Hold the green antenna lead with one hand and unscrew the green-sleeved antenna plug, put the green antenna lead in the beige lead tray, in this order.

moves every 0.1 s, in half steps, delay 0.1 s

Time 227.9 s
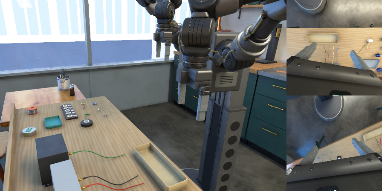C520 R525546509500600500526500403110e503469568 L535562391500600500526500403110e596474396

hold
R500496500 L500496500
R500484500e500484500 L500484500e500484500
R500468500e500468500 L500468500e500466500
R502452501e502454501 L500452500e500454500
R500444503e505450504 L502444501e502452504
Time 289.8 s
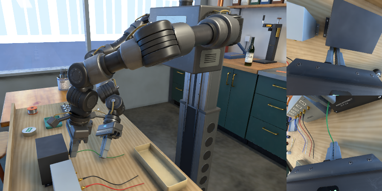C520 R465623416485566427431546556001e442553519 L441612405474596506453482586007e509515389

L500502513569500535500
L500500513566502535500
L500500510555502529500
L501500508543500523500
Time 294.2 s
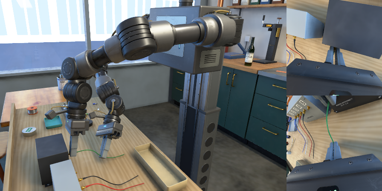C520 R465623416485566427431546556001e442553519 L442612404493596471453522586007e495514407

L498504509551500526500
L500504510563500533500
L499502512569500535500
L499502512569500535500
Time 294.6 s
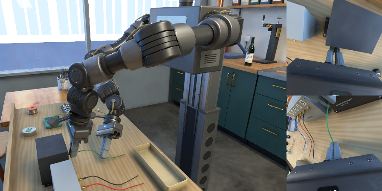C520 R465623416485566427431546556001e442553519 L441612405470595512454475585007e515518383

L499500512568500536500
L499500512566500535500
L500498510557502531500
L501500508543502523500
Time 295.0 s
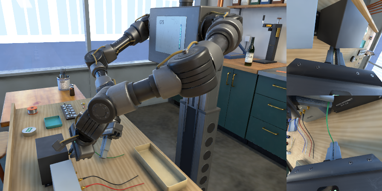C520 R465623416485566427431546556001e442553519 L441612406451574547464434566007e530529375

L502500507523500512500
hold
hold
hold
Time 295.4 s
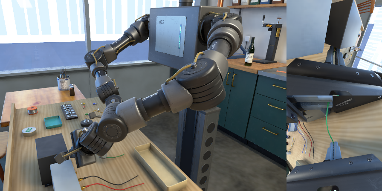C520 R465623416485566427431546556001e442553519 L441611406445562556470423556007e536536374

L502502507486502492510e484474501
L502504507470502483508
L504506505453502472500
L503504502441500465500
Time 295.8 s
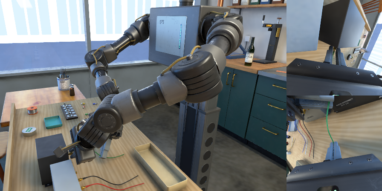C520 R465623416485566427431546556001e442553519 L441612407453577544463438569015e530529375

L500500497432500464500
L501502496431500463500
L500502493429500461500
L500500493432500464500
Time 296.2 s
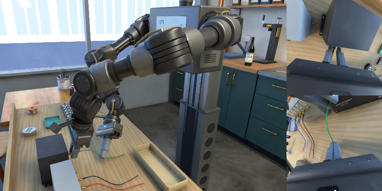C520 R465623416485566427431546556001e442553519 L442613406473596508454479586015e516518383

L499498494441500468500
L501496496455500476485
L501496498474498488500
L501498498492500497500
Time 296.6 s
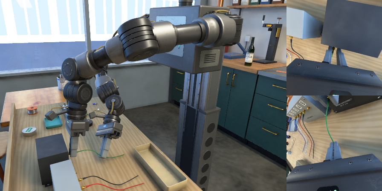C520 R465623416485566427431546556001e442553519 L442612404493596471453522586008e496514406

L498500506512500507500
L500502507529500515500e540490437
L498502509549500525500
L500502510561500531500
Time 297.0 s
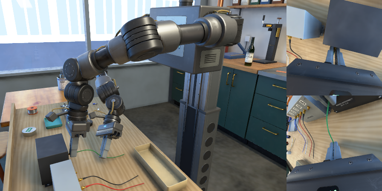C520 R465623416485566427431546556001e442553519 L442612405486598483452508588007e499513401

L499502512568500536500
L499500512568500536500
L500500513569500535500
L502498511566502535500
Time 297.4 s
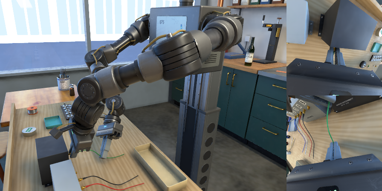C520 R465623416485566427431546556001e442553519 L441612406458584534459449576007e526524376

L501498508555502529500
L502498507542500521500
L502500507522500511500
L504500505
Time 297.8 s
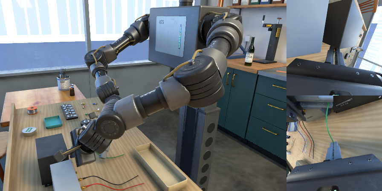C520 R465623416485566427431546556001e442553519 L441612406446563556470424557007e535534374

hold
hold
L504502505487500490510
L504502505470500483508
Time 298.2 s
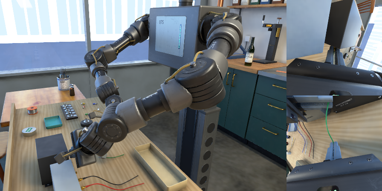C520 R465623416485566427431546556001e442553519 L441612406446565554469425558007e535535374

L504504505453502472500
L502504501440502467500
L500504497432500464500
L500504493429500461500e389430577
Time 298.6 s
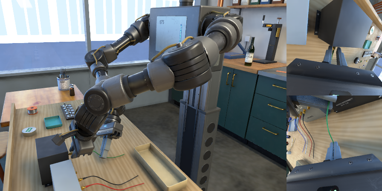C520 R465623416485566427431546556001e442553519 L441612407463590525457460581015e522522379

L502502491430500460500
L502498491431500463500
L502498494441500468500
L501496496455500476485
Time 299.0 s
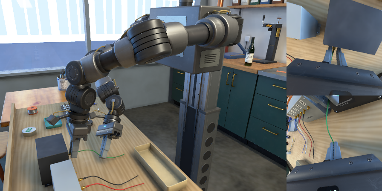C520 R465623416485566427431546556001e442553519 L442613406487598482453510588015e500514400

L501496496472498487500
L501498498491498496500
L498500506512500507500
L498500506531500516500
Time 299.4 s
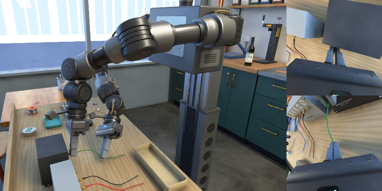C520 R465623416485566427431546556001e442553519 L442612405493596472453521586007e496514407

L498502509548500526500
L497502510560500533500e596518387
L499500512568500536500
L499500512569500535500
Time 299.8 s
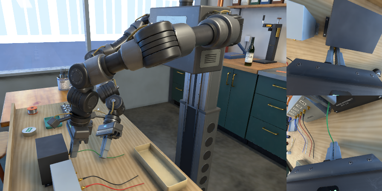C520 R465623416485566427431546556001e442553519 L441612405470595512454474585007e515517383

L499498512566500535500
L500498510565500534500
L501498508555500529500
L502498507540502523500
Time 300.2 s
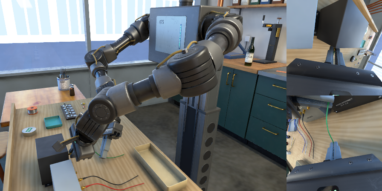C520 R465623416485566427431546556001e442553519 L441612406449570550466430563007e533532374

L504498505522500511500
L504500505508500503500
hold
hold
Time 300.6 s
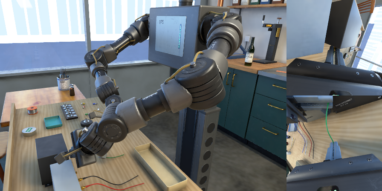C520 R464623416485566427431546556001e442553519 L441612406445562556470423556007e536536374

L504502505486502492510
L502502504470502483508
L503504502452500471500
L503504502441500465500
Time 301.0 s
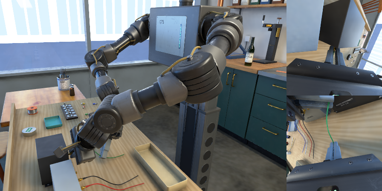C520 R465623416485566427431546556001e442553519 L441612407453577544463438569016e530529375

L501504498432500464500
L502504494431500463500e388430576
L502502491429500461500
L502498491431500463500
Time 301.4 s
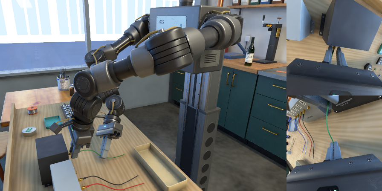C520 R465623416485566427431546556001e442553519 L442613406476597503453485587015e510516388

L502498494440500467500
L499496494454500475485
L501496496472500487500
L501498498491500496500
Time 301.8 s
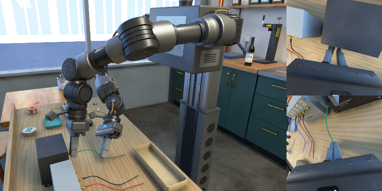C520 R465623416485566427431546556001e442553519 L442612405493596472454522586010e496514407

L499500504512500507500
L498500506530500517500
L498502509548500526500
L497500510561500531500
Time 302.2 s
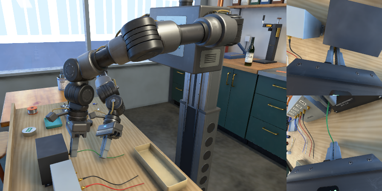C520 R465623416485566427431546556001e442553519 L442612405485598484452507588007e500514401

L499500512567500533500
L498498509568500536500
L498498509568500539500
L497496508565500537500
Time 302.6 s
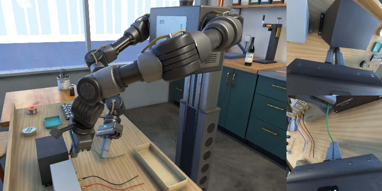C520 R465623416485566427431546556001e442553519 L442612406462588529457456579007e520521380

L499496502554500531500
L501498498542500524500
L502502497525500514500
hold
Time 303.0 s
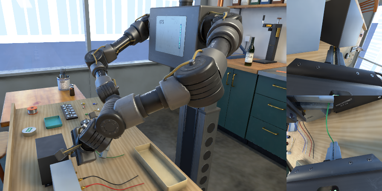C520 R465623416485566427431546556001e442553519 L441612407446562557470423556007e536536374

hold
L500500503
hold
hold
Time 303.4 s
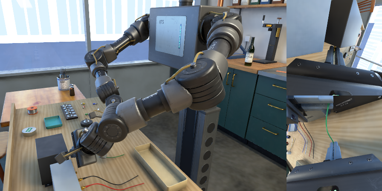C520 R465623416485566427431546556001e442553519 L441612407446562557470423556007e536537374

L503500500
L503500502
L505500504
hold
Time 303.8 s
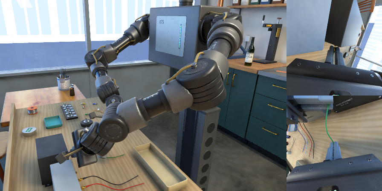C520 R465623416485566427431546556001e442553519 L442612407446562557470423556007e536536374

hold
hold
R500500500500500500519 L502500501497500498500
L503500502491500496500
L503500502489500494500
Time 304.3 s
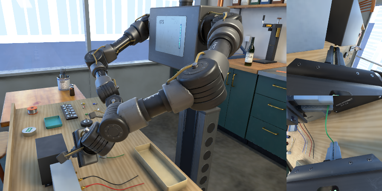C520 R465623416485566427431546556001e442553519 L442612407446563557470423556007e536536374

R500496503 L502500501488500493500e488476499
R504482518 L502500501488500493500
R502468537500502500500 L503500502489500494500
R486460565500510500500 L503500502489500494500
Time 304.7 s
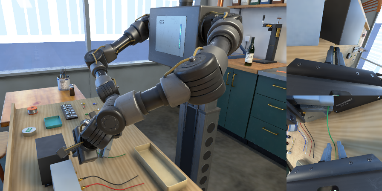C520 R465622417485566427431546556020e441553520 L443612408449569551466429562007e535532373

R468460586500518500500 L503496502489500494500
R454460598500524500500 L505478504488500493500
R447460603500526500520e458484581 L506458505488500493500
R445450599499526502500e462478579 L511434506484500491500
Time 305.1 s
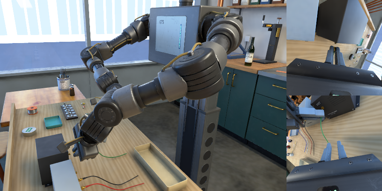C520 R460614433477566429437546563020e433550533 L444611408452575545464436568007e533529373

R445442596500524500500e466474577 L514420505480500490500
R447436593500524500500 L515408506477500488500
R446434592500522500500 L517406508477502488500
R447434590500522500500 L520408507477504488500
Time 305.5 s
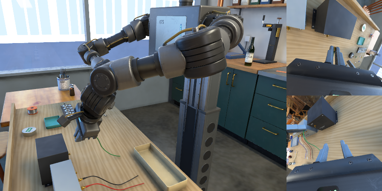C520 R449602453465566433449546572040e426545549 L446595409457584535459448575007e533515371

R446436592502524501500 L525418507478508489500
R442442597502524501500e472406501 L535434507480518493500
R438452599502526501500e466378502 L548452506481528496500
R436464605503526500500e472364517 L562472504484538498500
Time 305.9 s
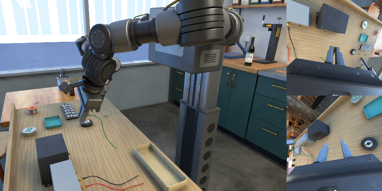C520 R438589472456565439460547579040e420534555 L451579410465591524461463585007e531500372

R438470606503526500500e482368524 L569484505486546502500
R440474603503526500500e490382533 L575496504486552502500
R446476592502524501500e496410545 L576498505488554503500
R455480576502518501500e501446556 L578500504488554503500
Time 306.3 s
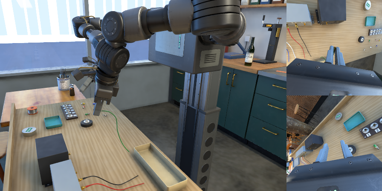C520 R426582492446566447474547585040e416509561 L465575411471593523490473596007e538493369

R465486559501514498500e501474556 L579502502488554503500
R479492534501508498500e503488532 L578502504486554502500e541486486
L576502502488554503500e536482492
L579506502488554503500
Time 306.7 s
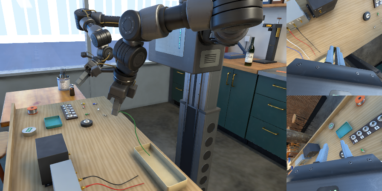C520 R419579504441566453483547587040e416502572 L480575412478595524527483595007e547491366

L578508499488554503500
L577508501486554502500
L576506502486554502500
L570506503489548502500
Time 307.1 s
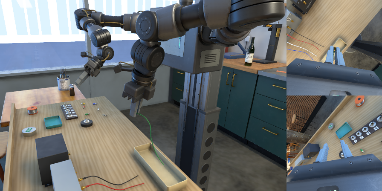C520 R419579504441566454483546587040e416502572 L496576412484596522561492579007e555489364

L562506501490542503500
L548506499492534501500
R500500500 L538504499494528501500
L527502501494520501500
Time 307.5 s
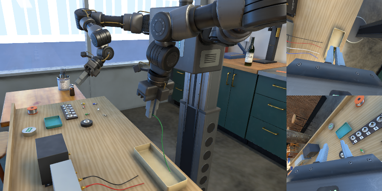C520 R419579505441566454483546587040e416502572 L509577413488598519583499556007e561490362

L520502503497514500500
L512500501497508500500
hold
hold
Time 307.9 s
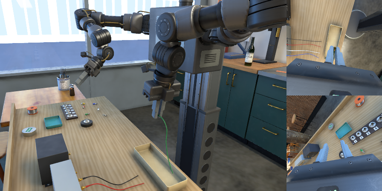C520 R419579505441566454483546587040e416502572 L513578413490598518588501547007e563490362

hold
hold
hold
hold
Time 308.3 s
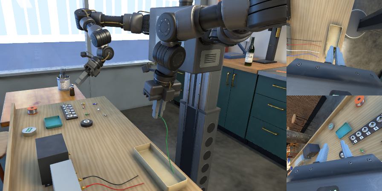C520 R419579505441566454483546587040e416502572 L514578413490598517589501547007e563490362

hold
hold
hold
hold
L500514500
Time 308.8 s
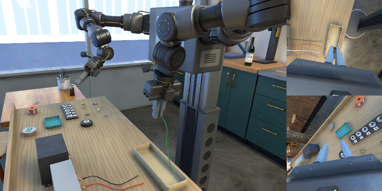C520 R419579505441566454483546587040e416502572 L514578413490598517588501547007e563490362

L501530498e494514498
L501548498e490528497
L500556500e487536498
L496560509e476538499
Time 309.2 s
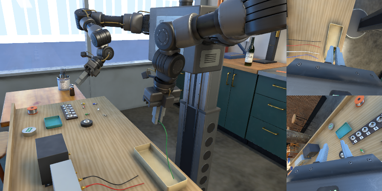C520 R419579505441566454483546587040e416502572 L514585413490598517589501547007e562493362

L489554522
L483550535
L477546543
L476548545
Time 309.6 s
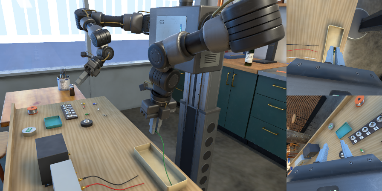C520 R419579505441566454483546587040e416502572 L511597419490598517589501546007e551502363

L477550543
L481556538
L483558532
L487560528e463546519
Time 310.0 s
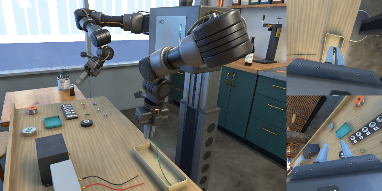C520 R419579505441566454483546587040e416502572 L507607426490598517589501546007e542509366

L490560520
L494556515
L496548509
L499538504
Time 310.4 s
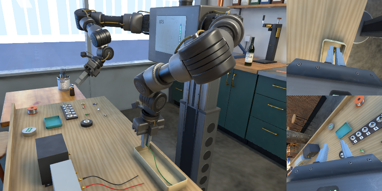C520 R419579505441566454483546587040e416503572 L505619430490598517589500547007e536519370

L500530500
L500524500
L500518500
L500510500
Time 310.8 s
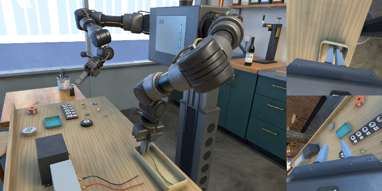C520 R419579505441566454483546587040e416503572 L504625430490598517588501547007e536525371

hold
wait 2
L502500501500498500513
hold
L500500500
